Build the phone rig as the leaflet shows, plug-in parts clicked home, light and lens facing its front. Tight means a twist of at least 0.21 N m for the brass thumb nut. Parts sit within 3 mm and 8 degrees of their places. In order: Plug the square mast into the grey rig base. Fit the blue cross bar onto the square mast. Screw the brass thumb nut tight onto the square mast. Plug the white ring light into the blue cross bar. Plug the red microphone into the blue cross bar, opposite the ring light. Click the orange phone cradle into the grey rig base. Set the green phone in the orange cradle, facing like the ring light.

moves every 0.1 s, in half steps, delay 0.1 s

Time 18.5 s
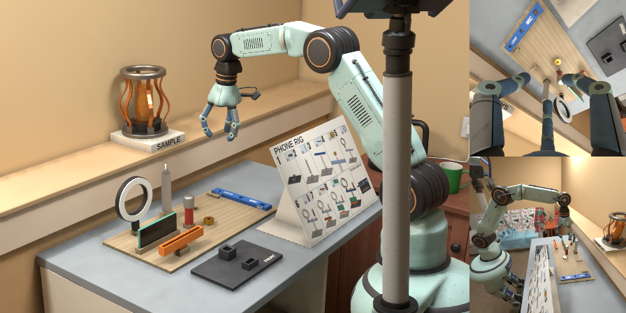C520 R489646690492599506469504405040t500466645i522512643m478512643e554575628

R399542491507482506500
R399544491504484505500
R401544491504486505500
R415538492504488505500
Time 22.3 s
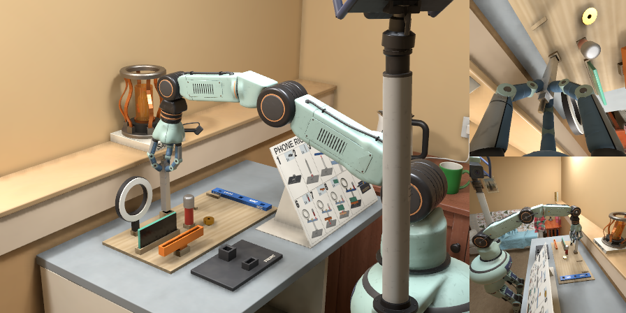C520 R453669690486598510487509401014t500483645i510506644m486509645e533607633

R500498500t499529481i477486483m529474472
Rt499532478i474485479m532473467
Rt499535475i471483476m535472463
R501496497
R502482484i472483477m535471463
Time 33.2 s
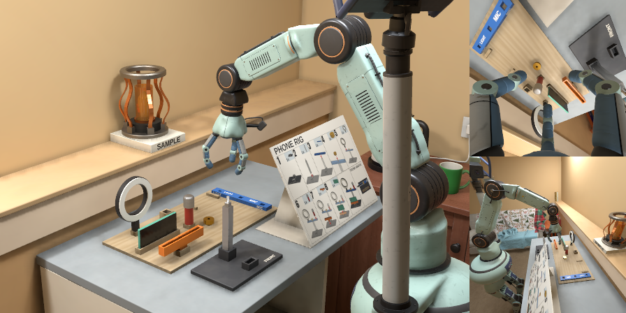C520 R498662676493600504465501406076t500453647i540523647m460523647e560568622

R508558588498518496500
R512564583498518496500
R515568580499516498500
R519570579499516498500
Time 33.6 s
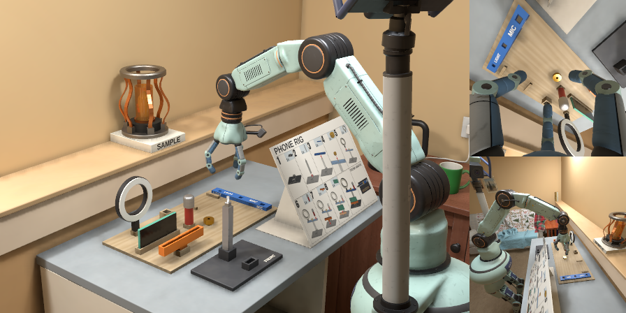C520 R500675695496600502453500412076t500453647i540523647m460523647e555582636

R521570578498514496500
R524572579498514496500
R523568577499512498500
R518554566499510498500
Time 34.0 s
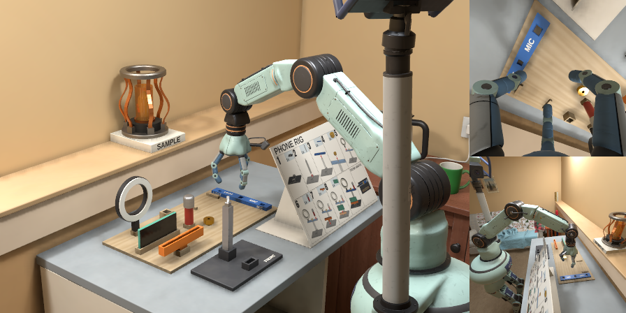C520 R505690712499600500444499417076t500453647i540523647m460523647e553598649

R513540553500506500500
R509526537502504499500
R505516522
R503508512
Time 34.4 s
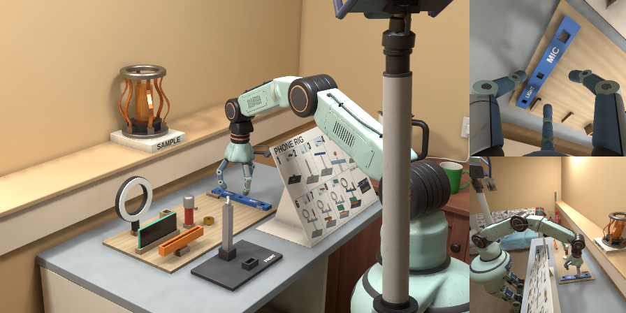C520 R508698723500600500441500420076t500453647i540523647m460523647e553609655

hold
hold
hold
hold
R500514500t500512500i490494500m510494500
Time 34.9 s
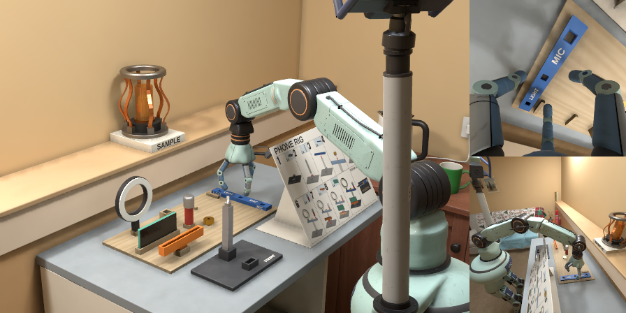C520 R508699724500600500441500420076t500453647i540523647m460523647e553609655

R498528501498502501500
R498536501t500512500i489494500m510494500
R501536502t500512500i489494500m511494500
R500528500t500512500i489494500m511494500
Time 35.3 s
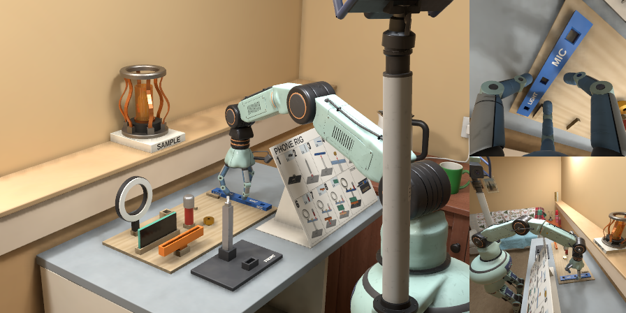C520 R508705724500600499440499420053t500466647i531517647m470517647e553614657

R500516500t500502499i498499499m502499499
R500508500t500504498i495497498m505497498
Rt500507497i491494496m509494496
Rt500510497i489493496m511493496
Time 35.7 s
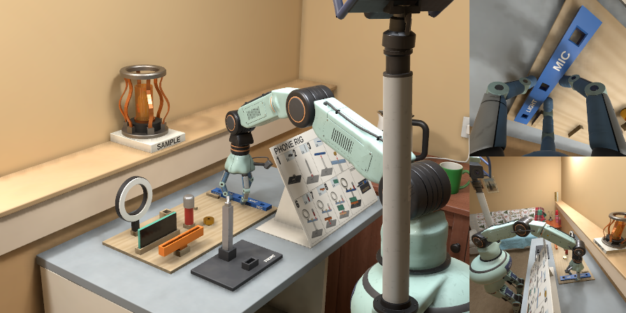C520 R508708724500600499440499420040t500471646i524515646m476515646e552615657

Ri491494496m509494496
Rt500511497i493493497m507493497
Ri495493498m505493498
R500500500m504492498
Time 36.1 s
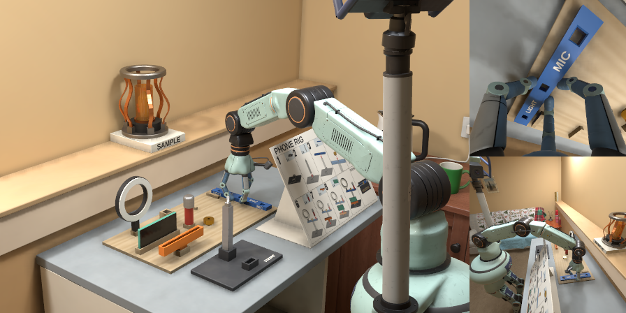C520 R508708724500600499440499420033t500473646i519514645m481514645e552615657

hold
Ri496492497
R500500500
R500494500
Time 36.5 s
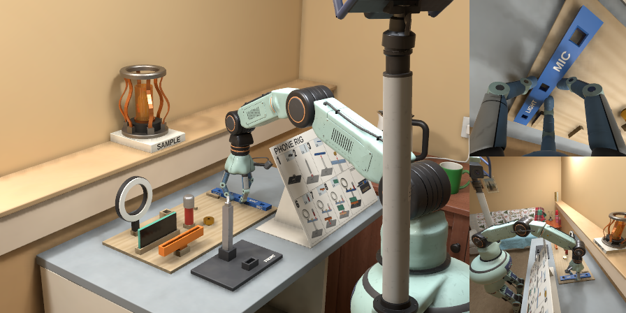C520 R508708724500600499440499420033t500472646i519514645m481513645e552615657

R500488500t500510496i497491497m503491497
R500480500
R500476500
R500476500i498492498
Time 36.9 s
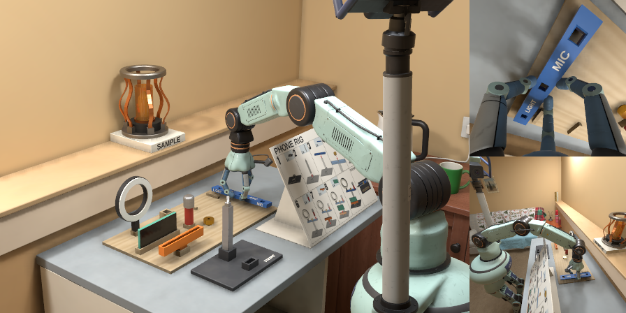C520 R508704724500600499440499420033t500471647i519512645m481512645e553613656

R500482500
R500490500t500512496i499493499m502493499
R500496500i493495497m507495497
hold
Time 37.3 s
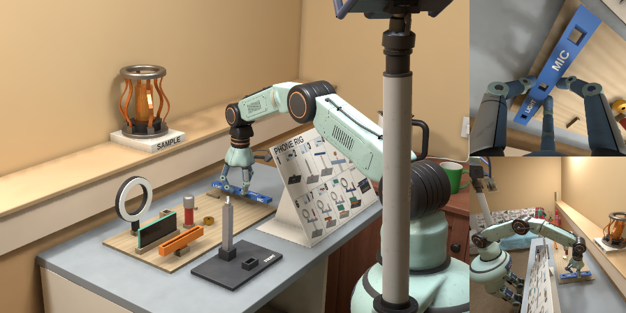C520 R508701724500600499440499420033t500471647i519512645m481512645e553611656

hold
R498490479501494502500
R493478457501488502500
R490460433502478499500
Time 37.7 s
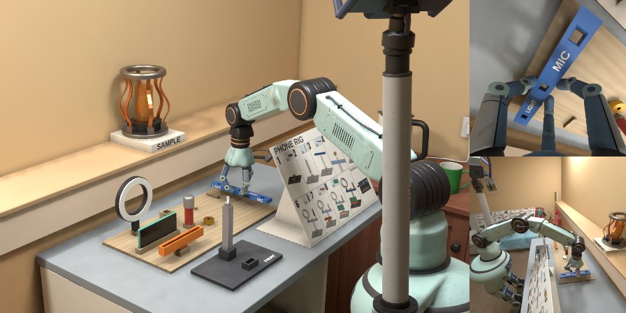C520 R507699720499600500443499418032t500472647i518513645m482513645e553605653

R487452415502468499500
R485446409501462502500
R483442410501458502500
R482436412502452499500
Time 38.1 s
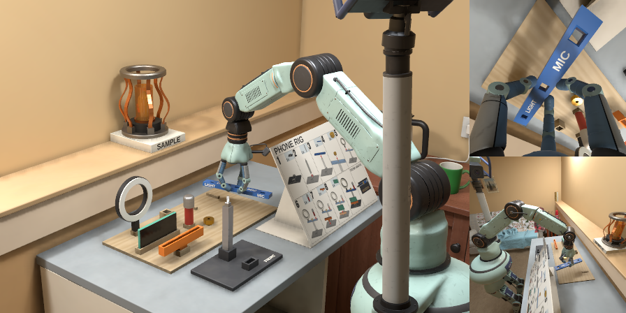C520 R504688700498600501468500405032t500472647i518513645m482513645e554587640

R485434415502450499500
R487434415500448500500
R489434414500446500500
R491438413502444499500
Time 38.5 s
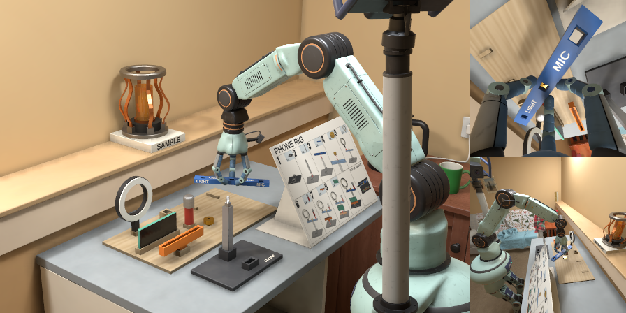C520 R501674682498600502506502400032t500472647i518513645m483513645e557573627

R492440411502444499500
R495446407502446499500
R498452404502448499500
R501458400502450499500
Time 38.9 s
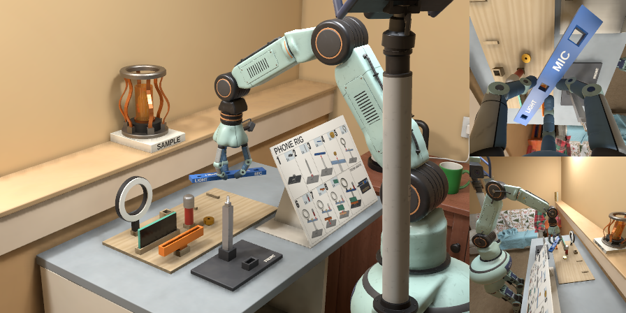C520 R500663662497600504546505411032t500472647i518513645m483513645e564562613

R500464399502452499500
R501472396502456499500
R503480397500460500500
R504492414500470500500
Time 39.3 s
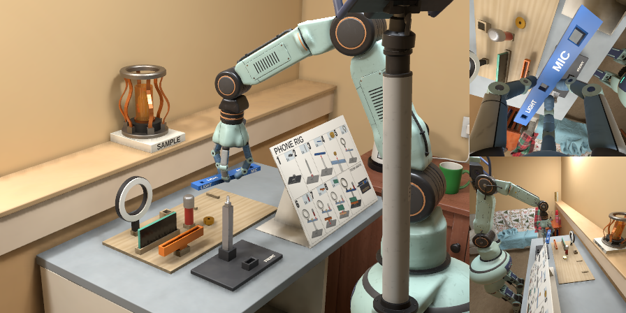C520 R500656639496600505573507432032t500472647i518513645m483513645e571555601

R503502432499480498500
R502510456499488498500
R502514478500494500500
R501510493498498501500
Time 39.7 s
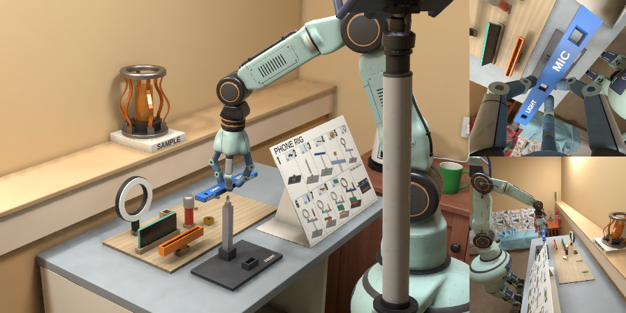C520 R501658629496600505580507440032t500472647i518513645m483513645e574554598

R499504498
R498502501
hold
hold
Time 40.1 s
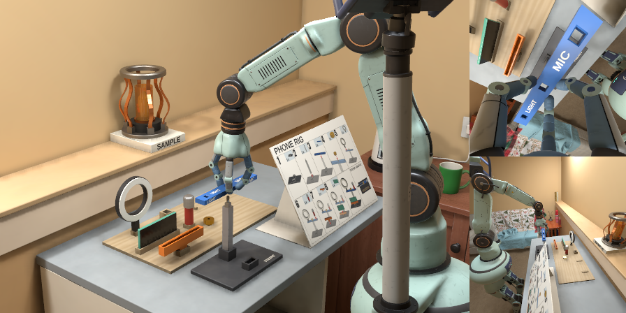C520 R501659629495600504580506440032t500472647i518513645m483513645e573554598

hold
R500500500
R502504499500498500500
R502508499
R500508500
R500508500
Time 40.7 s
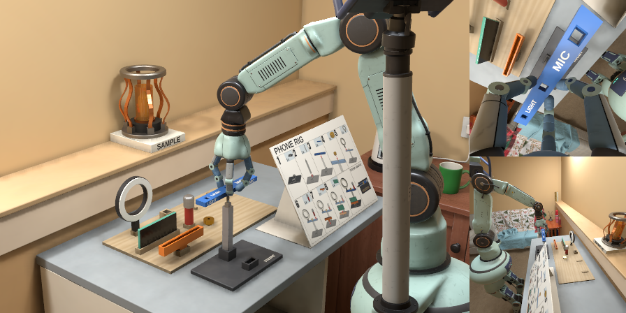C520 R501660629495600504580506441032t500472647i518513645m483513645e573554598

R502508499
R502508499
R500510500
R500512500
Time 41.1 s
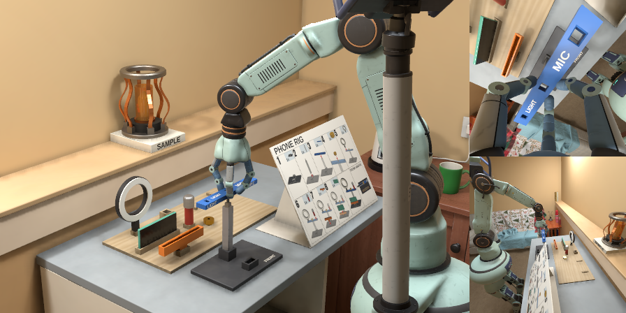C520 R501662628495600504580506441032t500472647i518513645m483513645e572555599

R500512500
R500510500
R500510500
R500510500
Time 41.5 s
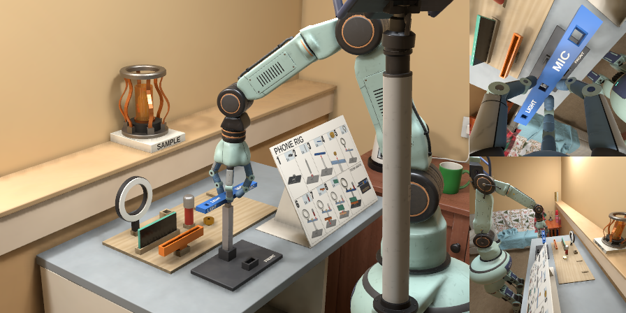C520 R501665629496600504580506441032t500472647i518513645m483513645e571555599

R500510500
R500510500
R500510500
R500510500
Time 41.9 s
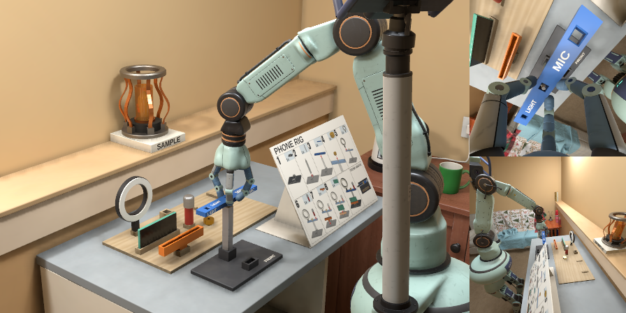C520 R501667629496600504580506441032t500472647i518513645m483513645e569556599

R500510500
R500512500
R500512500
R502508499
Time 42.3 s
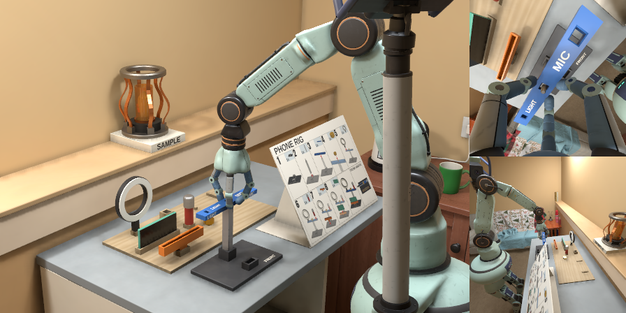C520 R501670629495600504580506441032t500472647i518513645m483513645e568556600

R502504499
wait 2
R500500500t500509497i497495498m503495498
Rt500503498i503499500m497499500
Rt500496500i510503502m490503502
R500498500t500494500i512504502m488504502
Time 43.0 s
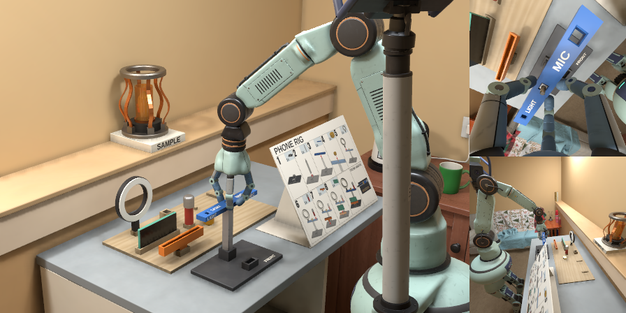C520 R501670628495600504580506441039t500469646i522514645m478514645e568556600

Rt500494500i512504502m487504502
Ri507503501m493503501
Rt500499500i502501500m498501500
hold
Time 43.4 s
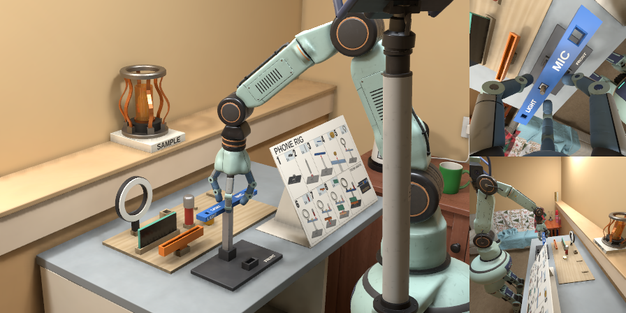C520 R501670628495600504580506441054t500465646i530518646m470517646e568556600

R500496500t500497500i502501500m498502500
R500482500
R498462501
R496442510500502500500
R493434526499504498500m499500500
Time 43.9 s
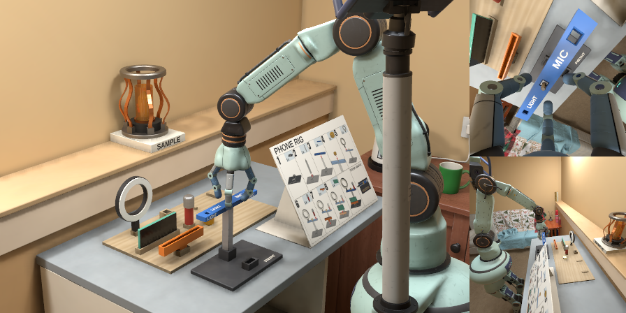C520 R501664629495600504580506441058t500462646i532518646m468519646e572555599

R486460560499508498500
R476494590497514499500
R475532597497516499500
R477556592497518499500
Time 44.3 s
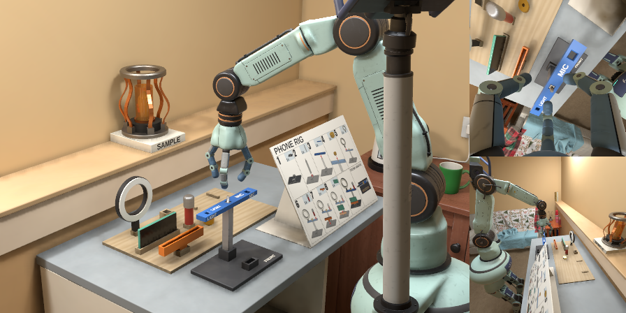C520 R497658643497600503575504435059t500462646i532518646m467519646e566559606

R479572582499520498500
R480580577499522498500
R480584573499522498500
R479586571499520498500
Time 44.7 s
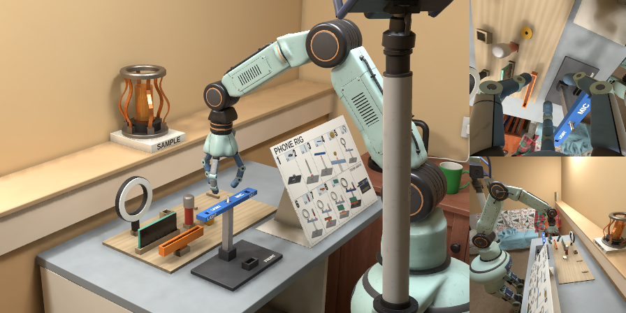C520 R493673660499600501565502424059t500462646i532518646m467519646e554571619

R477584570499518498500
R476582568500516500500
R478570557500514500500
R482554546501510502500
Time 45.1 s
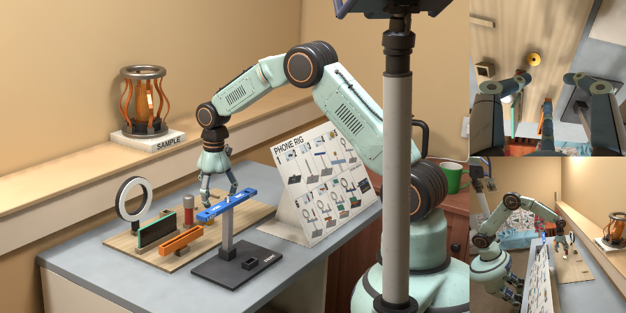C520 R488691675501600500554499416059t500462646i532518646m467519646e545586630

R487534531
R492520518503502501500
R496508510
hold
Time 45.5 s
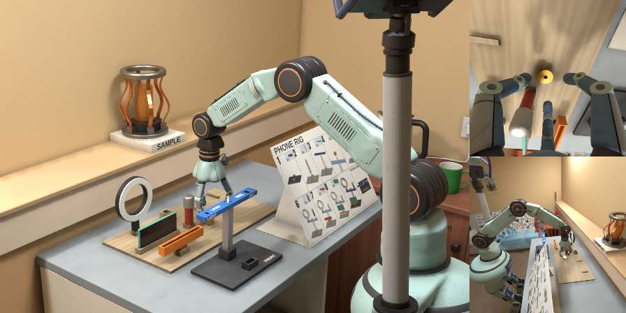C520 R485697682500600500551500414059t500462646i532518646m467519646e542592634

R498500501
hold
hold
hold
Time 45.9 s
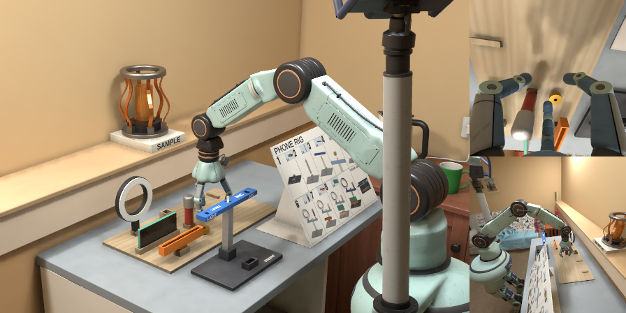C520 R485698682500600500551500414059t500462646i532518646m467519646e542592634

R500514494t500505500i496498500m504498500
R497530488498502501500
R495538487i496498500m504498500
R496538491t500504500i496498500m504498500
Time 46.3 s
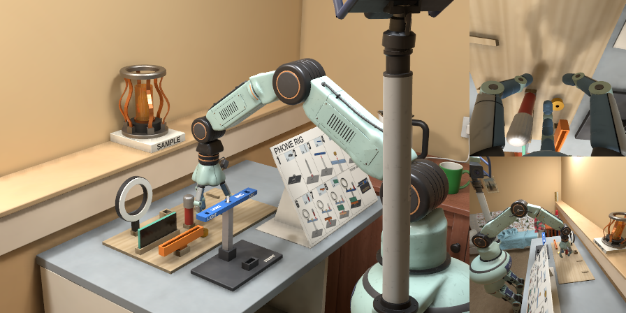C520 R485702680500600500551500414052t500466646i529517646m470517646e541594634

R498530496t500504500i496498500m504498500
R501518497t500504500i496498500m504498500
Rt500504500i496498500m504497500
R500502500t500504500i496498500m504497500
